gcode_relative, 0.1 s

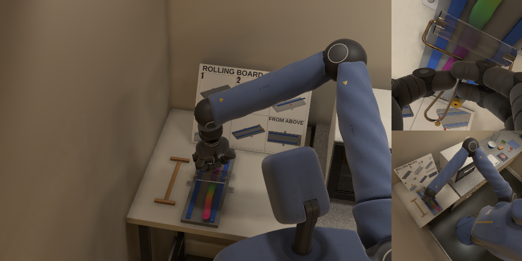R 798 77 67, 36 -12 -93, -4 99 -14, 0, tips 0 -12 159, 15 3 156, -15 10 161. Base. Camera -790 327 1527, 77 -9 -63, -12 -99 0

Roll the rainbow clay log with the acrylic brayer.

G91 G1 X7.6 Y-2.3 Z4.7 A1.0 B2.6 C0.0 S0.3
